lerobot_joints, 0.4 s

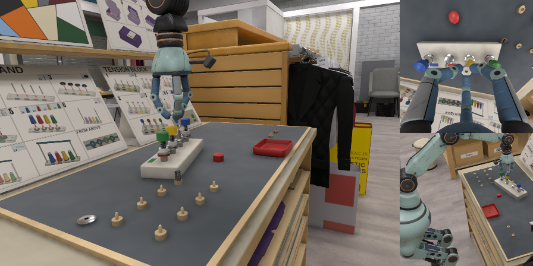R joints 2 35 66 1 68 -79, 592 -19 135, 0 1 -100, 22 97 1, 16, tips 0 -16 147, 14 8 147, -14 8 146. Torso joints 156. Base. Camera 228 502 221, 48 -85 -21, -87 -49 -4
{"j1.pos": 2.0, "j2.pos": 35.1, "j3.pos": 66.0, "j4.pos": 0.8, "j5.pos": 67.8, "j6.pos": -79.3, "grip.pos": 11, "thumb_x.pos": 0.0, "thumb_y.pos": -15.9, "thumb_z.pos": 146.5, "index_x.pos": 14.2, "index_y.pos": 7.8, "index_z.pos": 146.5, "middle_x.pos": -14.0, "middle_y.pos": 7.8, "middle_z.pos": 146.4, "t1.pos": 156.1, "forward.pos": 0.0, "left.pos": 0.0, "turn_left.pos": 0.0}

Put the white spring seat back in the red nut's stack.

{"j1.pos": 6.1, "j2.pos": 39.3, "j3.pos": 57.7, "j4.pos": 1.3, "j5.pos": 71.8, "j6.pos": -83.4, "grip.pos": 1, "thumb_x.pos": 0.0, "thumb_y.pos": -12.1, "thumb_z.pos": 145.1, "index_x.pos": 8.5, "index_y.pos": 4.2, "index_z.pos": 143.4, "middle_x.pos": -9.0, "middle_y.pos": 5.0, "middle_z.pos": 144.2, "t1.pos": 156.1, "forward.pos": -0.2, "left.pos": 0.1, "turn_left.pos": 0.0}
